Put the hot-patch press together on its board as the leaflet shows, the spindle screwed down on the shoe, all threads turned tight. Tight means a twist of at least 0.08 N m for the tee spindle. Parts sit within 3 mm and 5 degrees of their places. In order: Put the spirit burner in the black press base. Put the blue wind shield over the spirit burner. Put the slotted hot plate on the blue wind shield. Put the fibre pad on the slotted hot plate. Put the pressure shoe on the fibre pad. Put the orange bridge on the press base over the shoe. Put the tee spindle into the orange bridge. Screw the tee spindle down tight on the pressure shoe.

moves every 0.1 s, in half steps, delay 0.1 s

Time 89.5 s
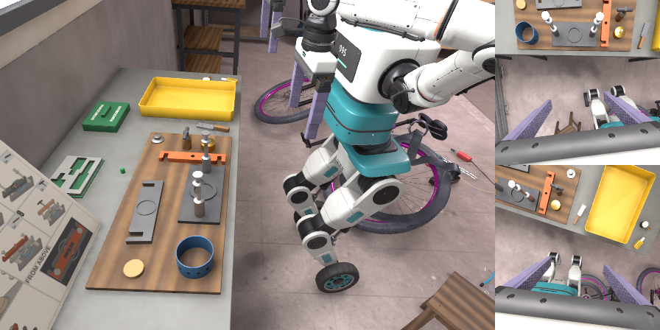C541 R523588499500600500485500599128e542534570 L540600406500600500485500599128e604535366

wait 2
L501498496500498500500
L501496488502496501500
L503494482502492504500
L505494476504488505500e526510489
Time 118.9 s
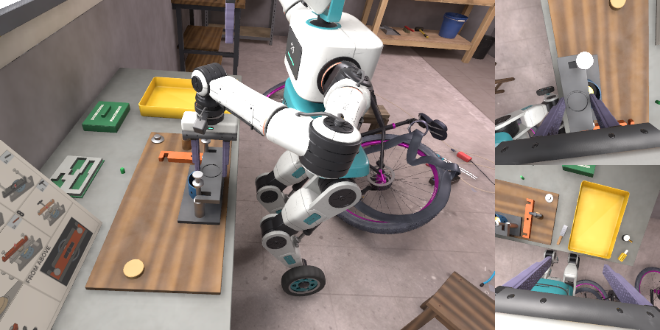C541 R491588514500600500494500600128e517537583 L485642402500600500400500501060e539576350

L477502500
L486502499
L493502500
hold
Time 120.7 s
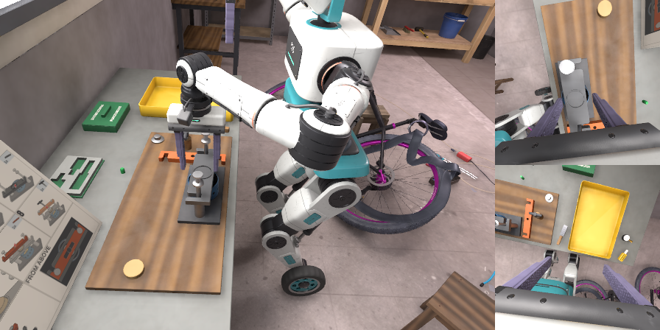C541 R491588514500600500494500600128e517537583 L477635400500600500400500501074e534574352

L422506440
L428516430
L442520418
L454520409
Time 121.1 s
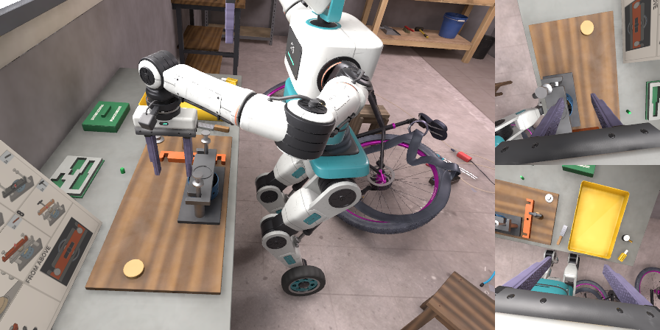C541 R491588514500600500494500600128e517537583 L461634389501600501400501501066e528573356

L464518402
L471516400
L477516399
L479520399
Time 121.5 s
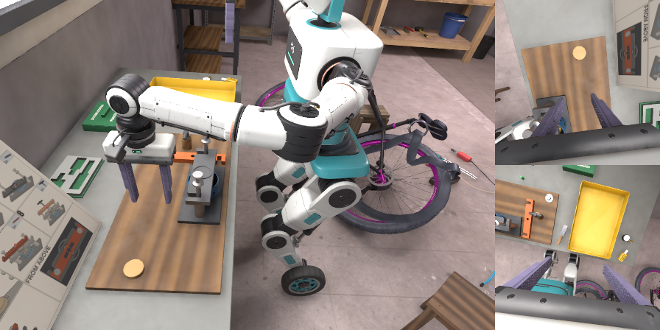C541 R491588514500600500494500600128e517537583 L453637368501600501400501501066e527575356

L480528401
L482538408
L486554426
L490564447
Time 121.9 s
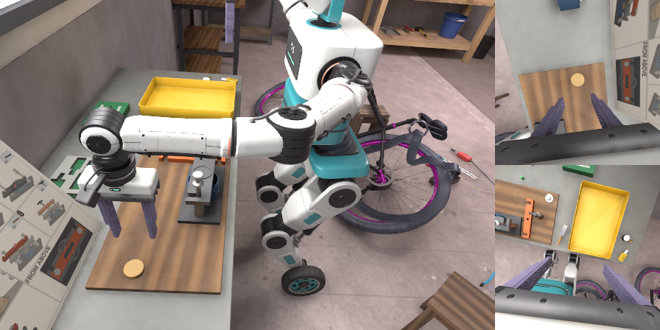C541 R491588514500600500494500600128e517537583 L449643348501600501400501501066e522578359

L495558471
L499542489
L500522497
L498508499
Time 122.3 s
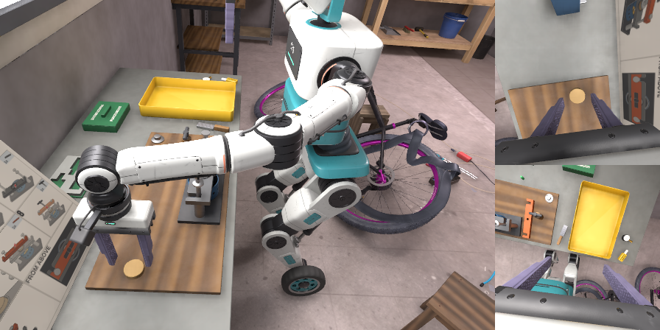C541 R491588514500600500494500600128e517537583 L447655341500600501400500501066e519583361

L500502500
hold
hold
hold
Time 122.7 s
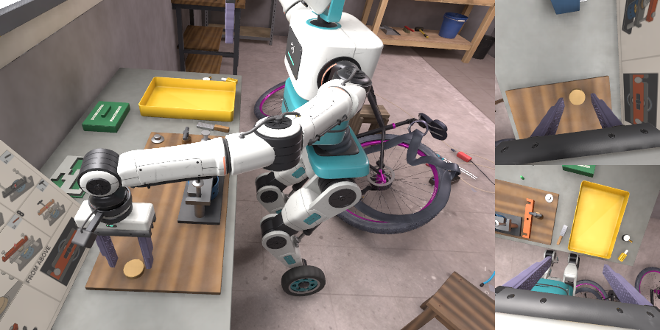C541 R491588514500600500494500600128e517537583 L447656341500600500400500501066e520584360

L500506500
L500514500
L500522500
L500524500
L500520500
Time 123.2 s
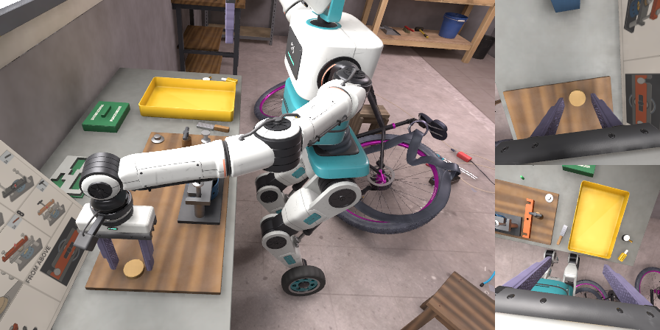C541 R491588514500600500494500600128e517537583 L447658341500600500400500501066e519585361

L500512500
hold
L500502500
L500500500500500500466
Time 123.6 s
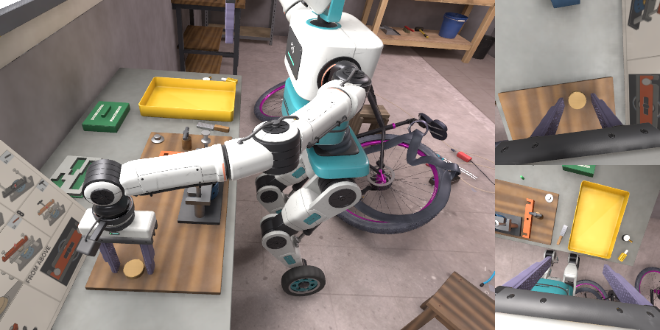C541 R491588514500600500494500600128e517537583 L447661341500600500400500501066e519586361

hold
hold
L500500500
hold
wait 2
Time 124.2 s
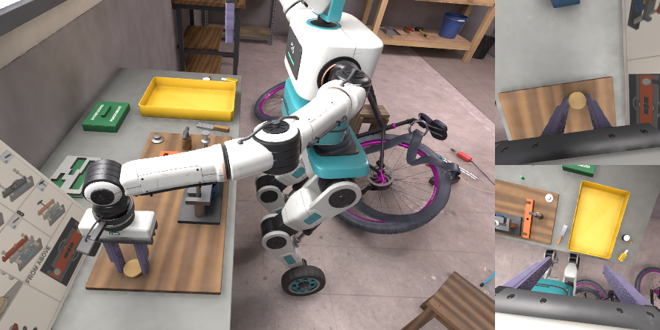C541 R491588514500600500494500600128e517537583 L447661341500600500400500501042e519586361

hold
hold
hold
L501500498
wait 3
L502490501
L502478507
L506462532e517474488
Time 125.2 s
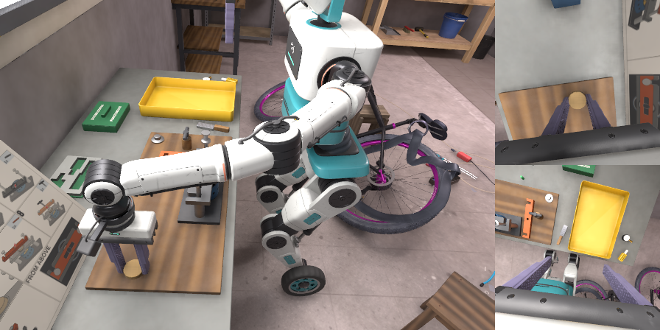C541 R491588514500600500494500600128e517537583 L448661340500600500400500501041e520586360

L511450561e529464482
L516452585
L519462597
L519468603
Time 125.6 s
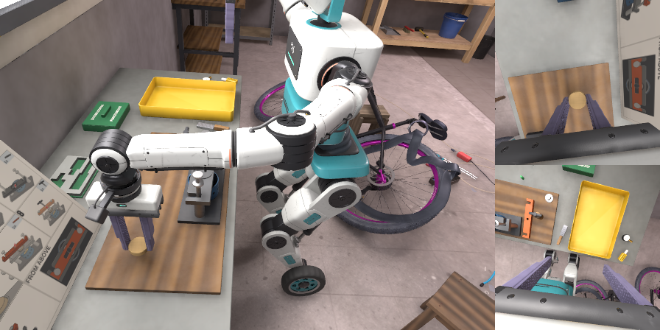C541 R491588514500600500494500600128e517537583 L450651352500600499400500501041e525580357

L523470605
L527470603
L532466600
L541464594
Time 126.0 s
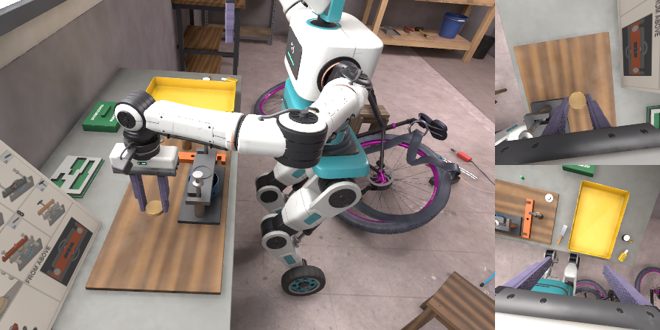C541 R491588514500600500494500600128e517537582 L455645374500600499400500501041e528577355

L550460589
L563456576
L574458561e526480489
L577476551
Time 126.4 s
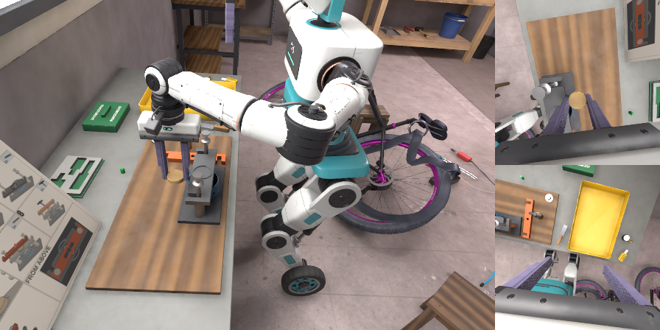C541 R491588514500600500494500600128e517537582 L466636393499600499400499501041e530574354

L570498541
L542518524
L514528508
L502522501
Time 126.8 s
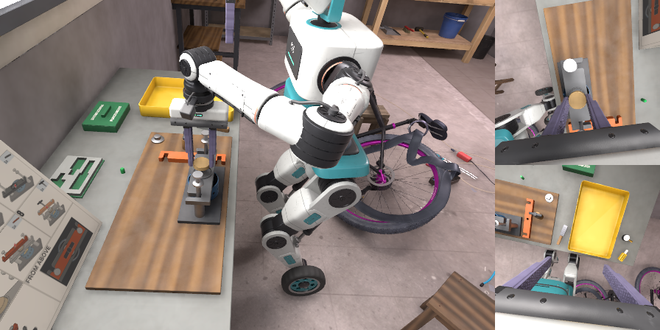C541 R491588514500600500494500600128e517537582 L480635401499600499400499501041e536573352

L500510500
hold
hold
hold
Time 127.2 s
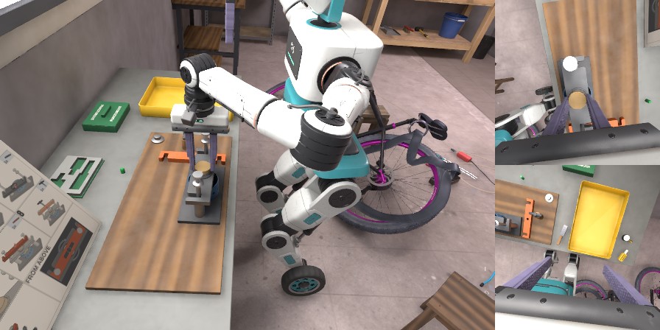C541 R491588514500600500494500600128e517537583 L480638402500600500400500501041e536574351

L499502502
L499506502
L499512502
L500514500
L500510500
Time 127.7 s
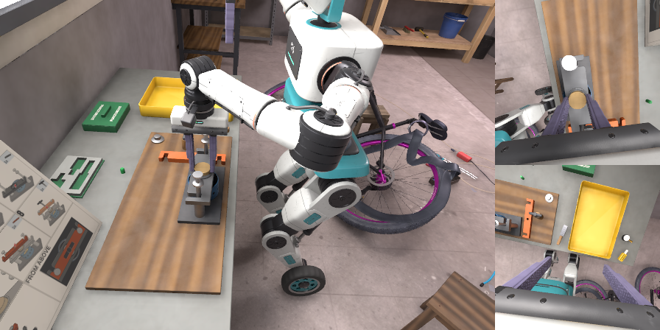C541 R491588514500600500494500600128e517537583 L480639402500600500400500501041e535575351

L500506500500500500517
hold
hold
hold
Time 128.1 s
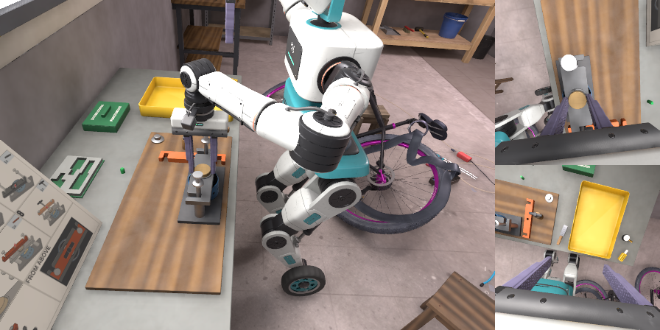C541 R491588514500600500494500600128e517537583 L480640402500600500400500501056e535575351

hold
hold
L500490500
L496480502
L477470513
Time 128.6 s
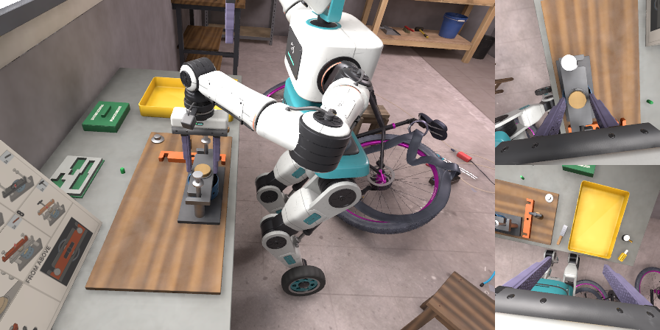C541 R491588514500600500494500600128e517537583 L480639402500600500400500501058e535575351

L452468526500500500490
L431486541
L422508549e428486551
L425518559e428488558
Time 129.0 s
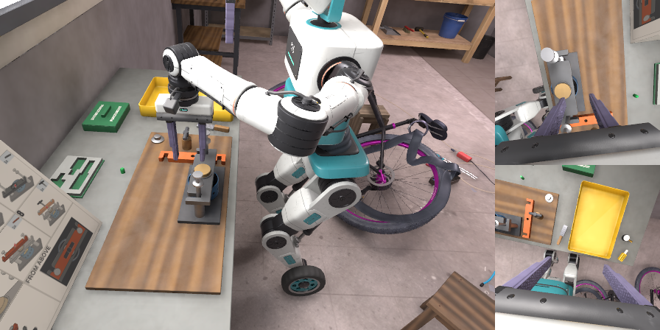C541 R491588514500600500494500600128e517537582 L468635409501600500400501501055e526572357

L429518569
L437518575
L441518581
L446516584
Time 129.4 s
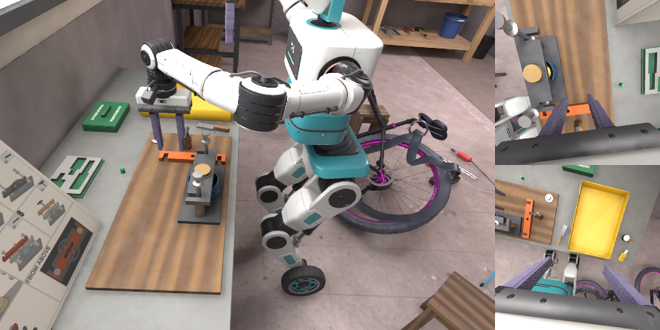C541 R491588514500600500494500600128e517537582 L454639424501600500400501501048e511571371

L449514587
L453512588
L455514589
L455518589
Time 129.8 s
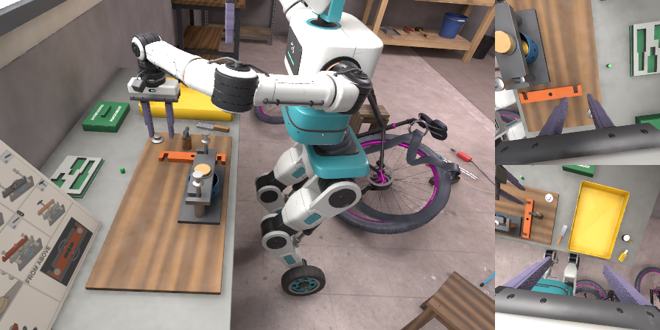C541 R491588514500600500494500600128e517537582 L444642443501600500400501501048e499573389

L456524584
L461534574
L469542560
L482542534
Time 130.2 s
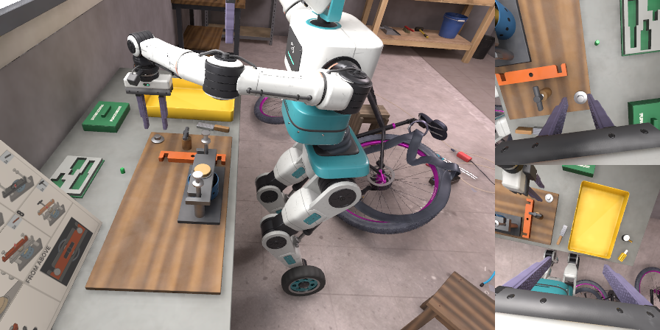C541 R491588514500600500494500600128e517537582 L435648460501600500400501501048e492577410

L493536510
L498522499
L498508499
hold
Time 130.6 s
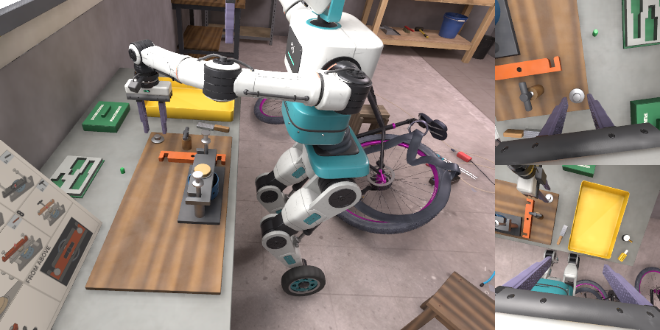C541 R491588514500600500494500600128e517537582 L434654463500600500400500501048e491581415

hold
hold
L503508500
L503516500
L503522500
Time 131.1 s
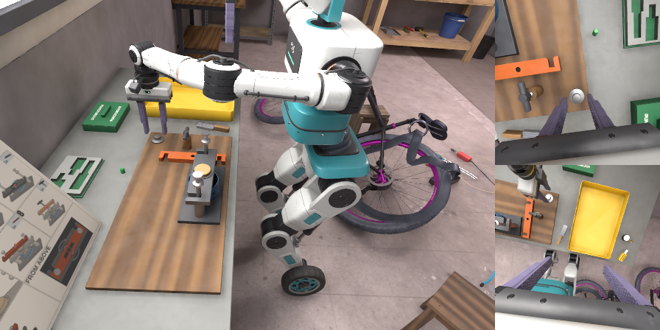C541 R491588514500600500494500600128e517537583 L434655463500600500400500501048e491581415

L502526501
L500522500
L500514500
hold
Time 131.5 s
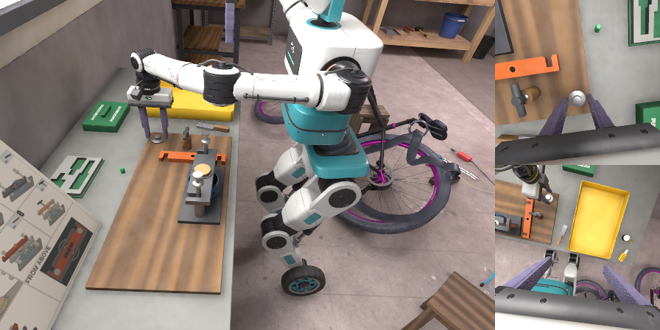C541 R491588514500600500494500600128e517537583 L434660463500600500400500501048e491584415

hold
L500500500500500500461
hold
hold
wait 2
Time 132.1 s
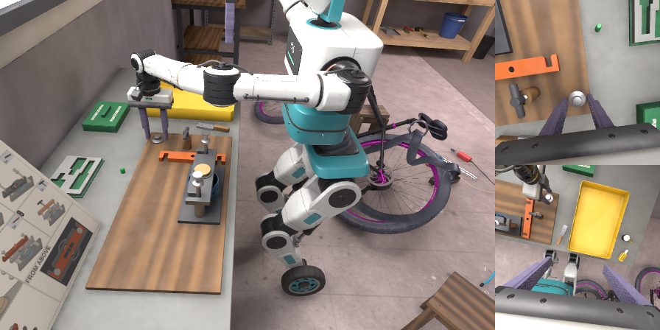C541 R491588514500600500494500600128e517537583 L434660463500600500400500501040e491584415

hold
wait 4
L500490500
L501478496
L509456479
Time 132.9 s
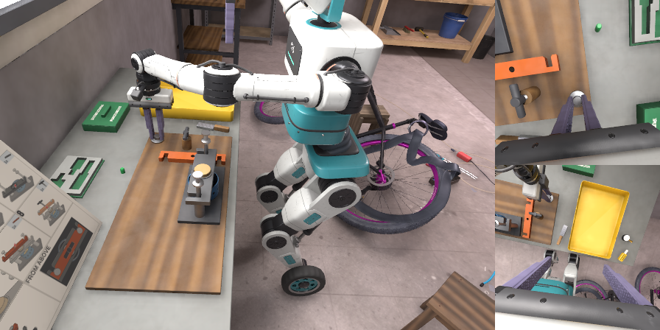C541 R491588514500600500494500600128e517537583 L434660463500600500400500501021e491584415

L519440462
L531440440e517458425
L538454424e526462414
L543466414
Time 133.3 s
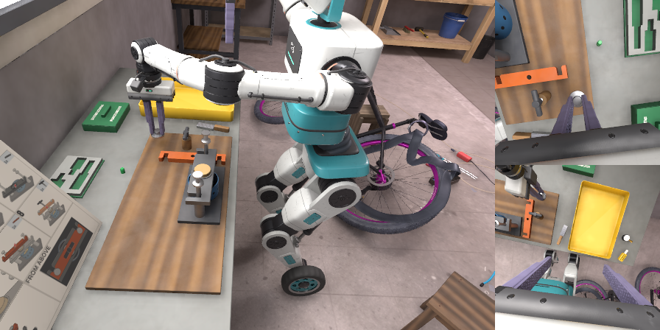C541 R491588514500600500494500600128e517537583 L438649455499600500400499501021e493577404

L544474413
L545478411
L547482412
L550480415
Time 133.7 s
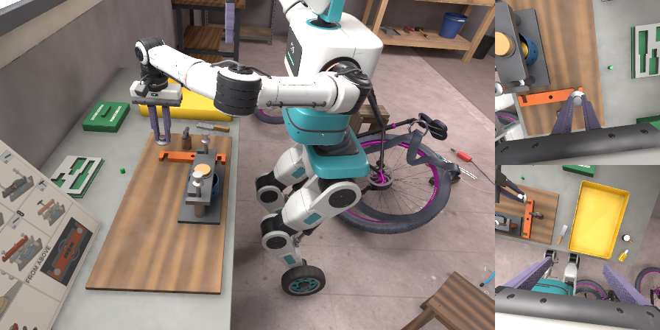C541 R491588514500600500494500600128e517537583 L447643436499600500400499501021e502572384

L553478417
L558478421
L563474425
L571472433
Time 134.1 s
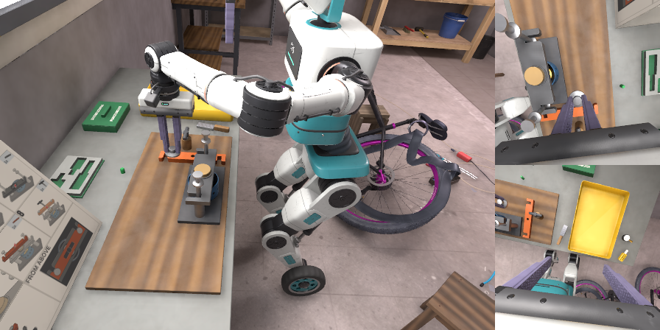C541 R491588514500600500494500600128e517537583 L458638418499600500400499501021e514572367

L575470441
L575472451e570496455
L568480461
L544500476
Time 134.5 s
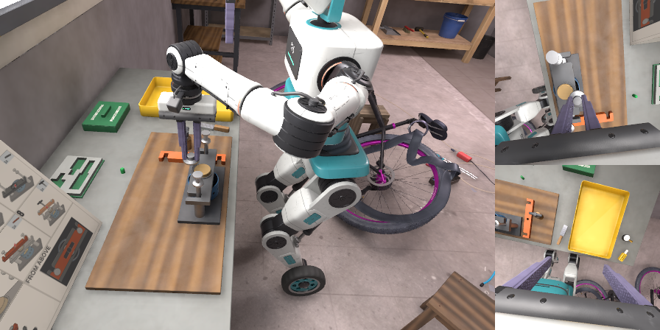C541 R491588514500600500494500600128e517537583 L474632405499600500400499501021e530571355

L517518491
L504518498
L500508500
hold
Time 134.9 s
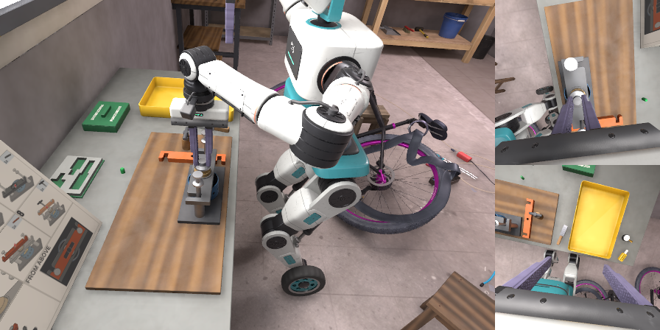C541 R491588514500600500494500600128e517537583 L480634402500600500400500501021e535573352

hold
hold
L500504500
L500506500
L500508500
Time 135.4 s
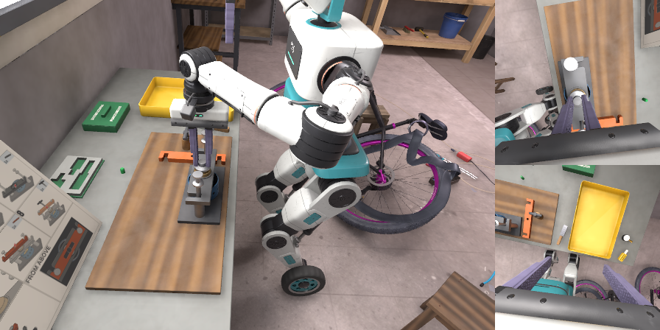C541 R491588514500600500494500600128e517537583 L480634402500600500400500501021e535573352

L500510500
L500508500
L500504500500500500517
hold
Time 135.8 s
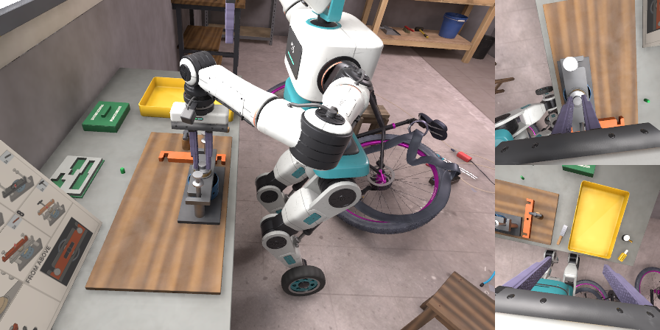C541 R491588514500600500494500600128e517537583 L480636402500600500400500501021e535574351

hold
hold
hold
hold
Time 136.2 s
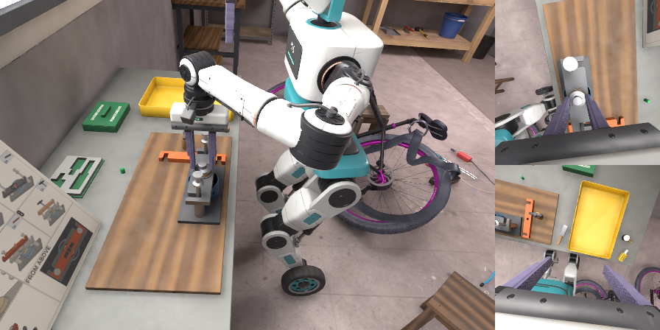C541 R491588514500600500494500600128e517537583 L480637402500600500400500501038e535574351

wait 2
L500490500
L498478503500504500500
L481458511500524500500
L461450521500548500506
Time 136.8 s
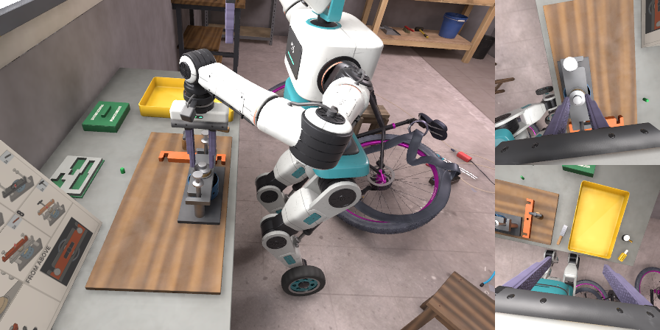C541 R491588514500600500494500600128e517537583 L480634402500600500400500502038e535573352

L444478530500564500500
L434514540500574500500e438492541
L438538545500578500500e440500542
L451544551499576502500
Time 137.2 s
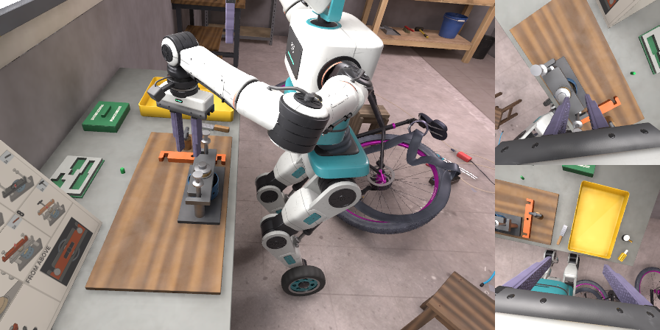C541 R491588514500600500494500600128e517537583 L469630408501600500411500545044e524570359

L471546558500576503500
L486546565502578501500
L505546572502578501500
L520546576502574501500
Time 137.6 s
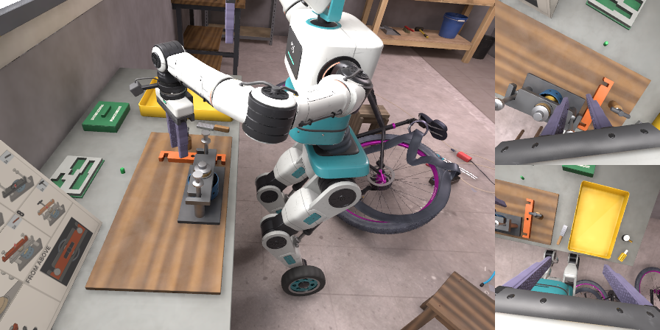C541 R491588514500600500494500600128e517537583 L462639421501600500451500587044e514573367

L529546575500564500500
L526546568500550500500e473510532
L518542542500528500500
L508534516502510501500
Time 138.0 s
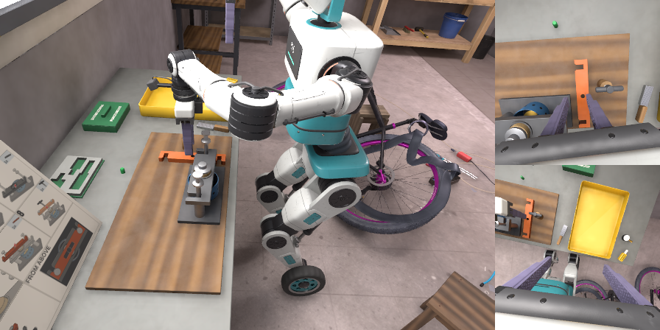C541 R491588514500600500494500600128e517537582 L467650437501600500497500600044e507577374

L502522504
hold
L500502500
hold
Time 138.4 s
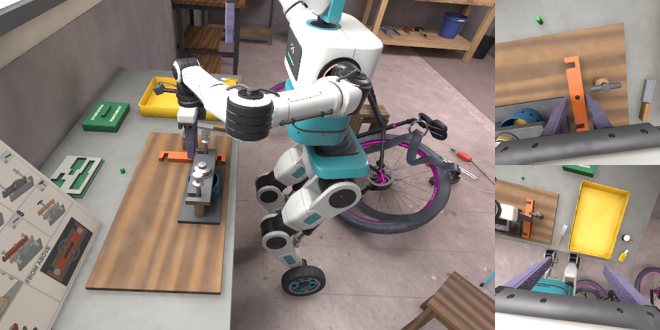C541 R491588514500600500494500600128e517538582 L468655439500600500501500600044e506579375

hold
hold
L500508500
L500516500
L498526499
